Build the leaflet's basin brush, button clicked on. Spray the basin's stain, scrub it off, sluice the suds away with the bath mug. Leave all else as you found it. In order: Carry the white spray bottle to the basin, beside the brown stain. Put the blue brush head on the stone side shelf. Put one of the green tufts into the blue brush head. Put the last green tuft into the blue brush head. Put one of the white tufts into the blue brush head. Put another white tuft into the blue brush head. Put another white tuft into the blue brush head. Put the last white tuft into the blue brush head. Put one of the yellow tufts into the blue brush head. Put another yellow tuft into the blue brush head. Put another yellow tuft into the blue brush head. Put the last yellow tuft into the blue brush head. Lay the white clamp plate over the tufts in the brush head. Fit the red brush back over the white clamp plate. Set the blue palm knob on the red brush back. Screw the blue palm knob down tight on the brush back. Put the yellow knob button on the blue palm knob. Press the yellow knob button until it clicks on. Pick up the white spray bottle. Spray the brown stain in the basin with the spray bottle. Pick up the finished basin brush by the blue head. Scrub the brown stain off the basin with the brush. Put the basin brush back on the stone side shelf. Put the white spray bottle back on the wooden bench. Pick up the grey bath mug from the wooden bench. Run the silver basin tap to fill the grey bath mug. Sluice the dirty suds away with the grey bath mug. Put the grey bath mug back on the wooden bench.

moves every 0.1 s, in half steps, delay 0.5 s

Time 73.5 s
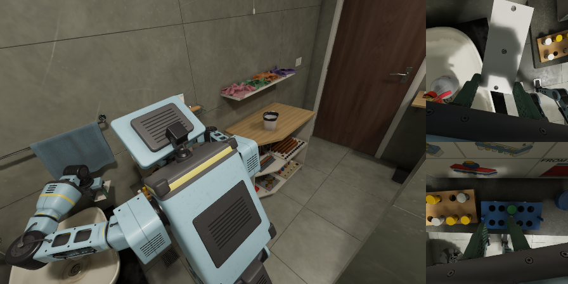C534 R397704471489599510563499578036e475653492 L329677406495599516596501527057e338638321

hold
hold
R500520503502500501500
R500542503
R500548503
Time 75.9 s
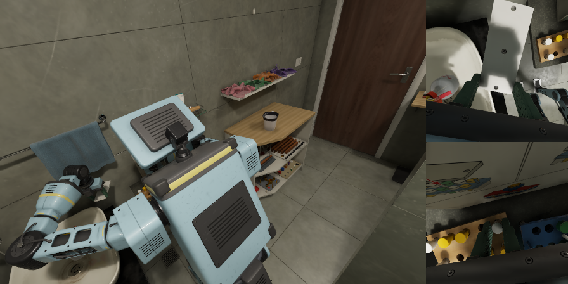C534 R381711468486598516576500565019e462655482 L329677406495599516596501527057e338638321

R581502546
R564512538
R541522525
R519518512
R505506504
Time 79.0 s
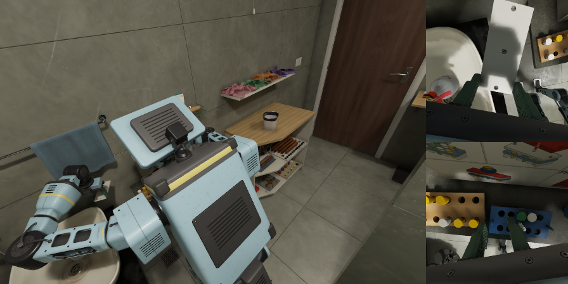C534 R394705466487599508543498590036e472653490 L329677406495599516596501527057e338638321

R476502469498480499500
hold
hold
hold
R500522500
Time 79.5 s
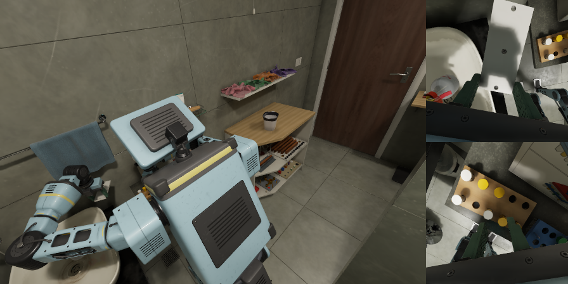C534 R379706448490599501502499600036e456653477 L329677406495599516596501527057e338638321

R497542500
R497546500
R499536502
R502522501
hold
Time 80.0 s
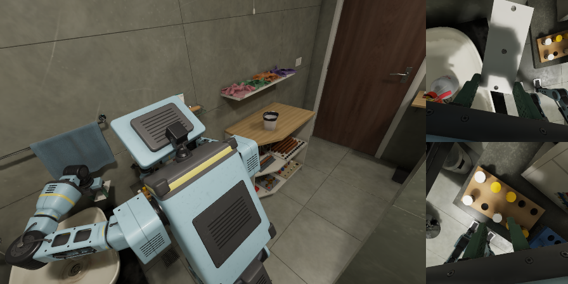C534 R378708447490599500499500600036e455654476 L329677406495599516596501527057e338638321

R500500500
R500500500500500500479
hold
hold
hold
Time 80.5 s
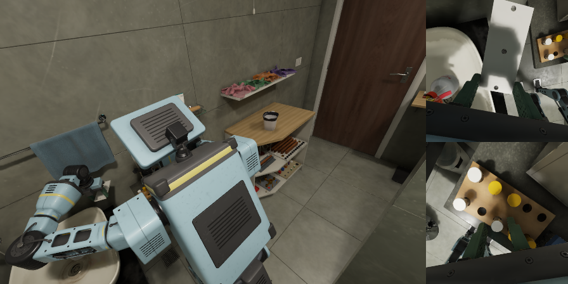C534 R378716447490599500500500600036e455658475 L329677406495599516596501527057e338638321

hold
R500500500500500500495
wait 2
R500464500e501478506
R503432502e503460512
R525422520e521456532
R550436539
R567448557
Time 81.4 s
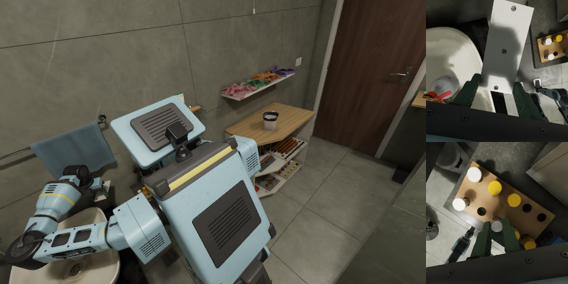C534 R378716447490599500500500600019e455658475 L329677406495599516596501527057e338638321

R577464563
R579480567
R583492570e589496555
R584498571e596496550
R579500567e589500539
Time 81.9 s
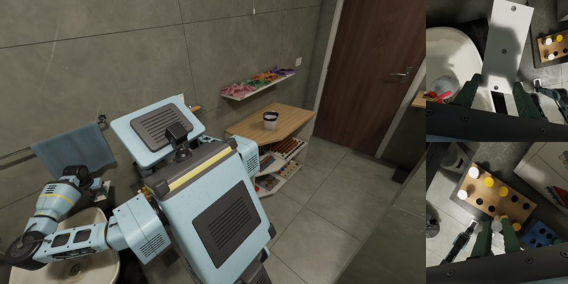C534 R385700452489599500500500600019e463649484 L329677406495599516596500527057e338638321

R563516552e573510527
R543532536500498500500e553516516
R521548519e526522505
R505552507500500500500
R500534500
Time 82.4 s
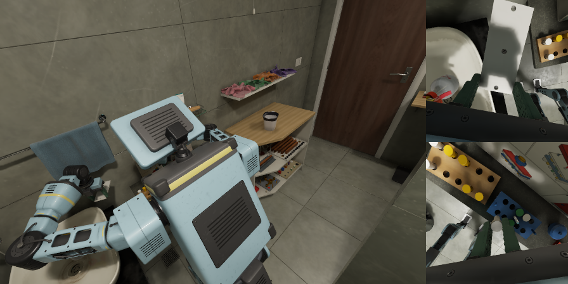C534 R407696471489599500500500600019e487648498 L329677406495599516596501527057e338638321

R500512500
hold
hold
R500512500
R500524500
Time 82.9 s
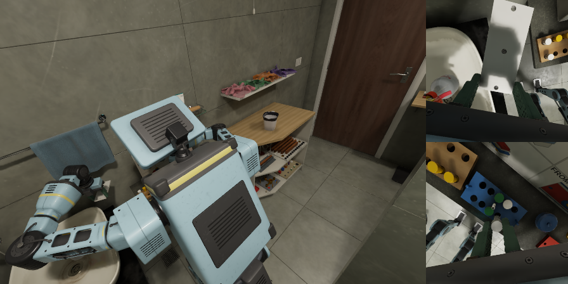C534 R415706477489599500499500600019e494654500 L329677406495599516596501527057e338638321

R500530500
R500528500500500500510
R500518500500500500508
hold
hold
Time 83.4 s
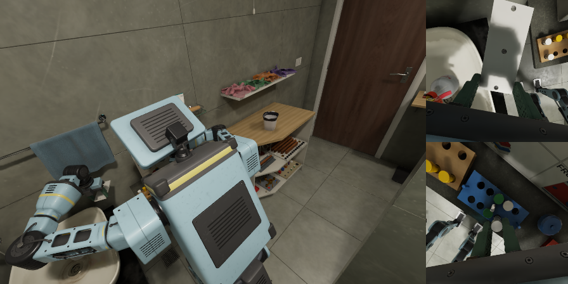C534 R415709477489599500499500600019e494655500 L329677406495599516596501527057e338638321

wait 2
R500466500
R495436496500502500509
R468448473500510503500e462472493
R438482443500518503500e430488479
R423500430500524503500
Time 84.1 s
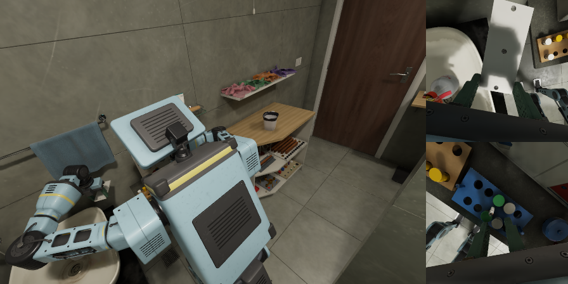C534 R415713477489599500499500600027e494657499 L329677406495599516596501527057e338638321

R420504427502526504500
R422506428501524506500
R422504428501524506500
R420504427501524506500e416498439
R419506429501524506500
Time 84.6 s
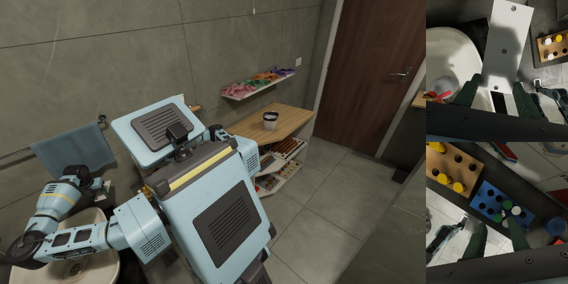C534 R406704470488599501508500600036e482653495 L329677406495599516596501527057e338638321

R420506430501524506500
R425506431501524506500
R433504440502522504500
R444502451502518504500
R468500473502510504500
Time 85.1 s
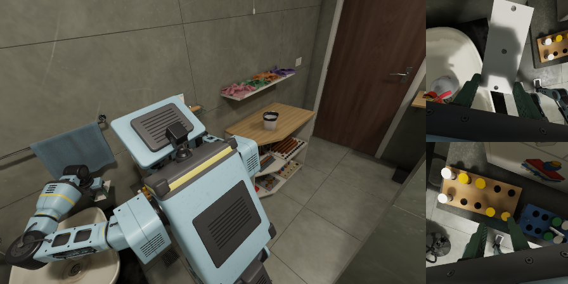C534 R384705450484599506531500595036e459654480 L329677406495599516596501527057e338638321

R490500490
hold
hold
R499522504e502504501
R496542505
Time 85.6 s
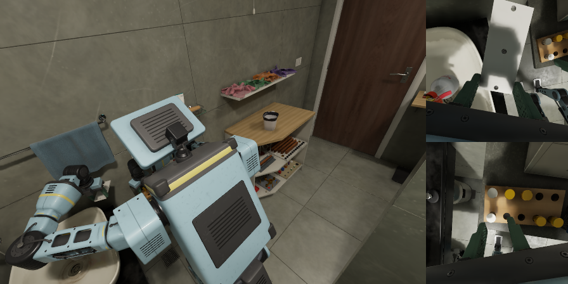C534 R367706434483598510549500587036e445654462 L329677406495599516596501527057e338638321

R498546503
R499538502
R500520500
hold
hold
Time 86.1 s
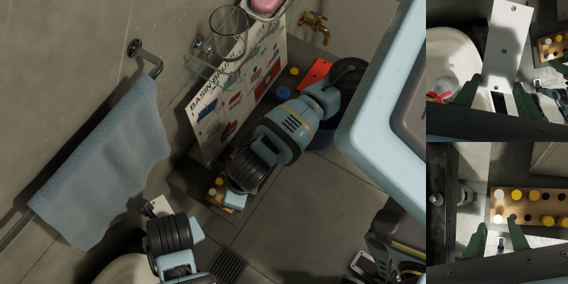C564 R497766340480598506527500596036e566712386 L468734303491599514587501550057e498695223

R500500500500500500479
hold
hold
hold
hold
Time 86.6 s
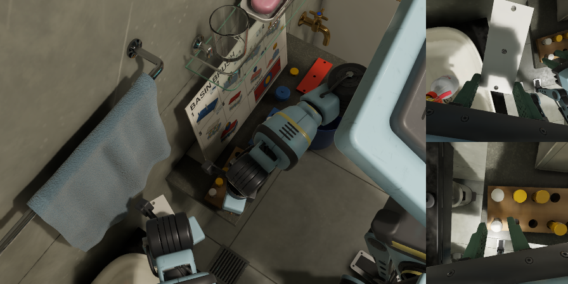C564 R496772340480598506527500596036e567715385 L468734303491599514587501550057e498695223

R500500500500500500495
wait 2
R500466500
R504434505
R517432532
R531450562e522474571
R539466583e534482587
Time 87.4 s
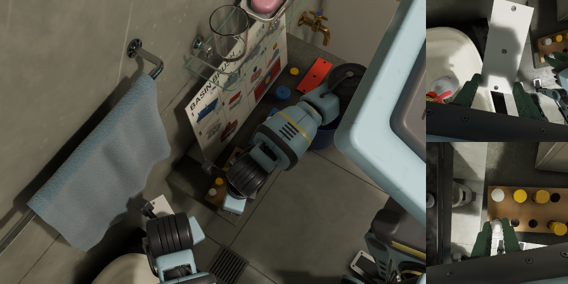C564 R496773340480598506527500596019e567715385 L468734303491599514587501550057e498695223

R544480593e544492590
R545490594e549498586
R546494596
R547498597
R547500597
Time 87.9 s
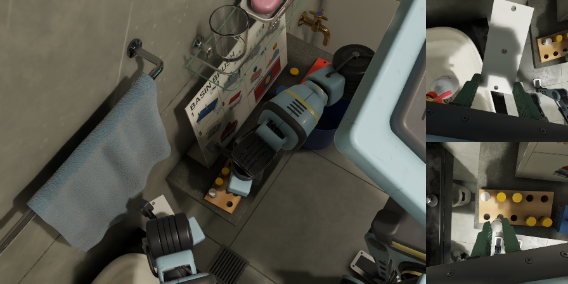C564 R502758351479598506527500596019e571709398 L468734303491599515587500550057e498695223

R544502593
R540506585e564502557
R526526553e540506532
R510544520
R502534503
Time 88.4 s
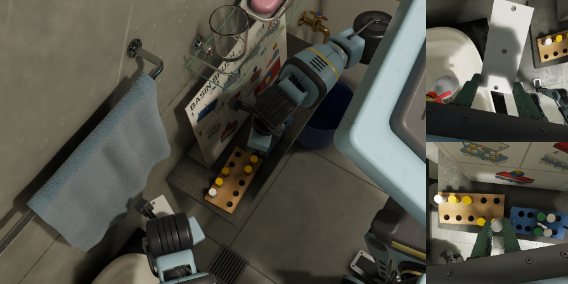C564 R515757377479598506526500596019e586709420 L468734303491599514587501550057e498695223

hold
R500500500
hold
hold
R497504500
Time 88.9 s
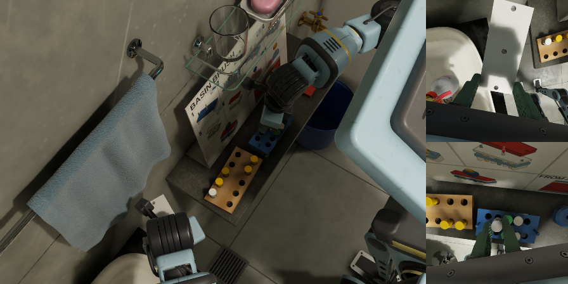C564 R521763389480598506527500596019e596712428 L468734303491599514587501550057e498695223

R497506500
R498514501
R498522501
R500526500
R500522500498500501510
R500514500498500501508
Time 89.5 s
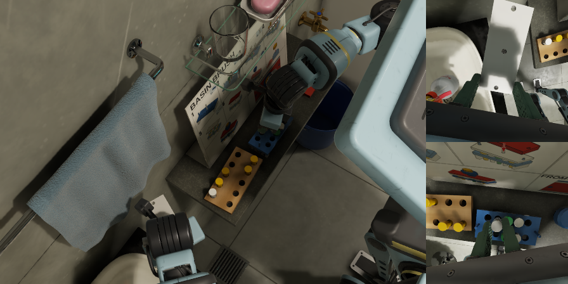C564 R520764389480598506527500596019e595713428 L468734303491599514587501550057e498695223

hold
hold
hold
hold
R496468495500498500509
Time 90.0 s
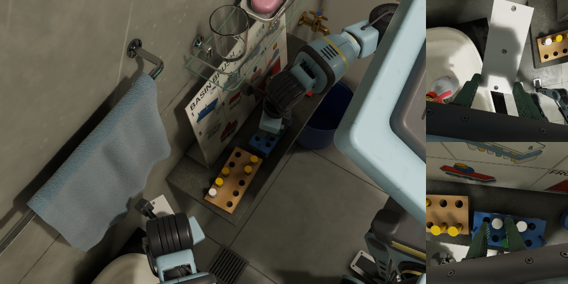C564 R520769389480598505526501596027e596716428 L468734303491599514587501550057e498695223

R489442486500494500500
R467456457500480503500
R446488430501468504500e446486456
R435502416501462504500
R432502416501462507500
R435502416501462507500
R436502418501462507500
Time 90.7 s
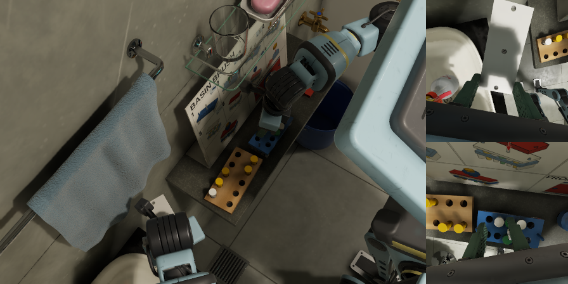C564 R518762387479598504523501597036e592712426 L468734303491599514587501550057e498695223

R434502415501460507500
R436504418501462507500e456496423
R444502427499468506500e461492427
R455500441499474506500e471494436
R473500465500484503500
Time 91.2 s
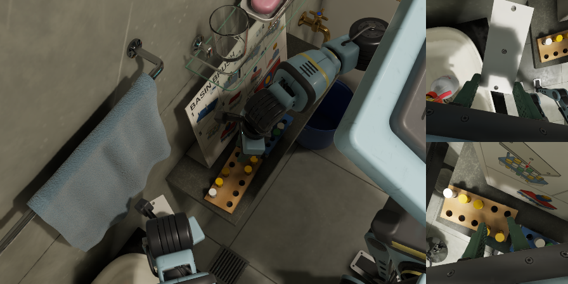C564 R501762365474597496488501599036e577712408 L468734303491599514587501550057e497695223

hold
hold
hold
R500522503500500503500
R500544503
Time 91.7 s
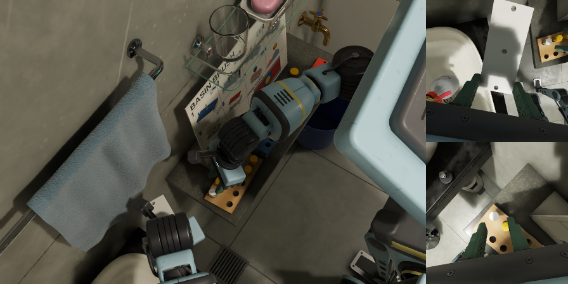C564 R486763346472595488459500591036e568711390 L468734303491599514587501550057e498694223

R500548503
R498536501
R500522500
hold
hold
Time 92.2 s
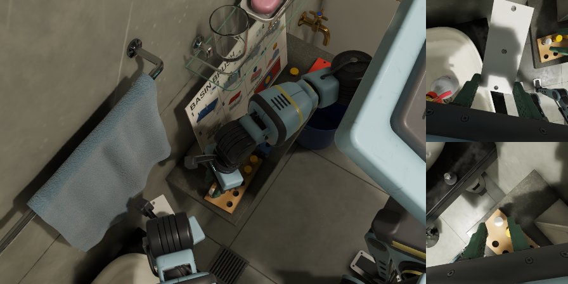C564 R486766346472595487458500591036e568714391 L468734303491599514587501550057e498694223

R500500500498500501479
hold
hold
hold
hold
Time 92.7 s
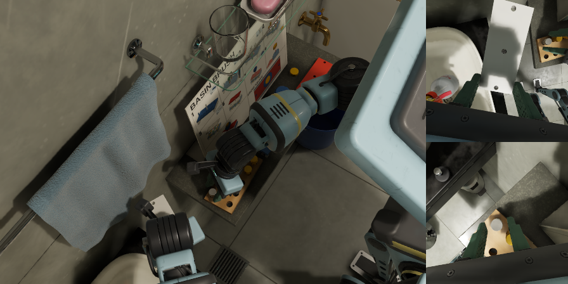C564 R486773346472595487458500591036e569716390 L468734303491599514587501550057e498694223

R500498500500502500495
hold
hold
hold
R500470500
R504440505500502500500
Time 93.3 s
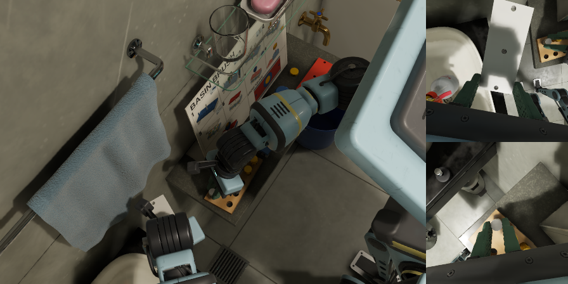C564 R486773346471595487458500591019e569717390 L468734303491599514587501550057e498694223

R520434520502514499500e507464535
R540450535500528497500e517468555
R555466551499540498500e531484570
R564478559499546498500e538492572
R567488564499548498500
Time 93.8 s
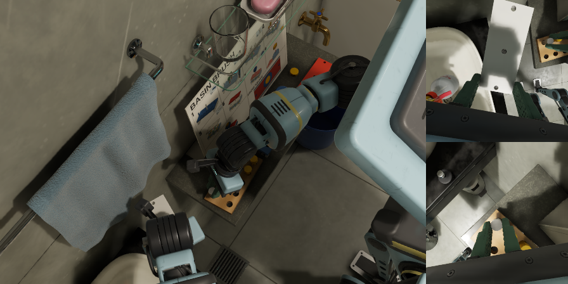C564 R486766347471595487459500591019e569714392 L468734303491599514587501550057e498694223

R567494564499548498500
R567498564499550498500
R569500563500550497500
R569502563500548497500
R569502563500548497500e545500546
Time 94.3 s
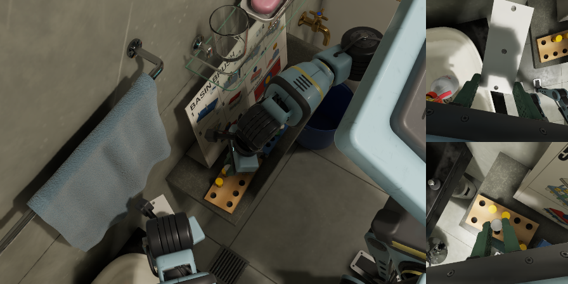C564 R501757360468595498494500600019e577709409 L468734303491599514587500550057e498695223

R566504560499548498500e545498541
R559508553500542500500
R537528535502526499500
R514542515502512499500
R501532502
